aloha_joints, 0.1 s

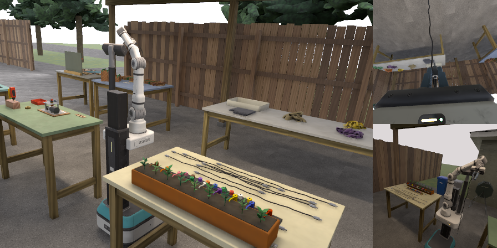R joints -77 -7 64 -48 106 61, 283 261 690, 72 -5 -69, 8 100 1, 14. Torso joints 502. Base. Camera -1457 -1684 816, 76 58 -29, 62 -78 6
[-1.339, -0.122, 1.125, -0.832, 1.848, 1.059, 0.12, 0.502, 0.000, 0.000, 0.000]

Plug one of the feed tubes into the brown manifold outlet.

[-1.334, -0.122, 1.125, -0.830, 1.845, 1.056, 0.00, 0.502, 0.037, 0.000, -0.003]
